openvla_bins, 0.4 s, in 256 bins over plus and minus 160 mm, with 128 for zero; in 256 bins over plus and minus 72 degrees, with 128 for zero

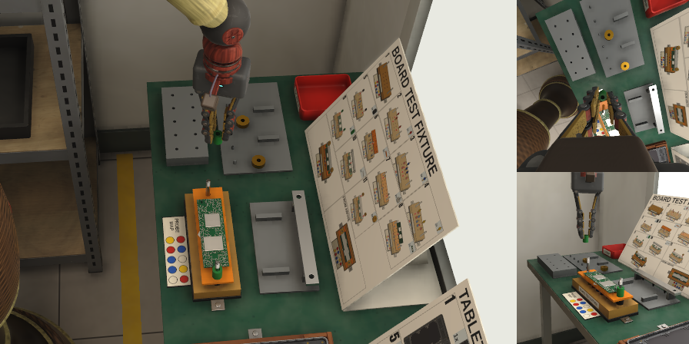R -73 -79 1585, -7 59 81, 98 19 -5, 15. Camera 1386, 7 -60 -80

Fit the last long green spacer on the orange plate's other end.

118 176 106 127 134 136 1
